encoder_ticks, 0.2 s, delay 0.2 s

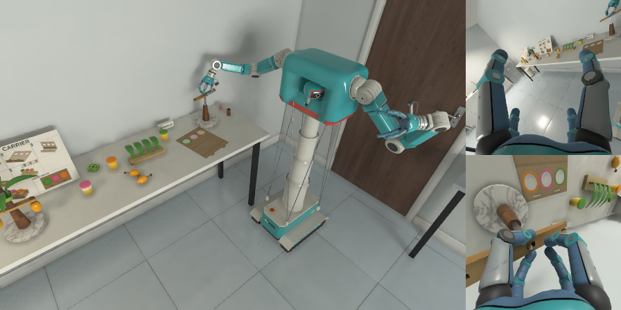R joints -11 54 32 88 65 -75 19, 358 -682 245, 53 -1 -85, 62 -68 39, 23, tips 0 -25 122, 11 0 117, 0 12 117, -25 0 122. L joints -19 35 80 124 -48 95 -110, 188 468 522, 72 -69 -14, -66 -73 21, 126, tips 0 73 123, 73 0 123, 0 -73 123, -73 0 123. Torso joints 625. Base. Camera 1326 840 1163, -49 -59 -64, -78 62 2
1923,2663,2413,3048,2792,1196,2267,23,0,-25,122,11,0,117,0,12,117,-25,0,122,1832,2448,2956,3461,1500,3126,791,126,0,73,123,73,0,123,0,-73,123,-73,0,123,625,0,0,2048

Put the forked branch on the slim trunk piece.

1908,2639,2443,3041,2816,1221,2234,8,0,-15,118,11,0,117,0,12,117,-9,-2,116,1831,2448,2957,3462,1501,3126,792,126,0,73,123,73,0,123,0,-73,123,-73,0,123,625,0,0,2048
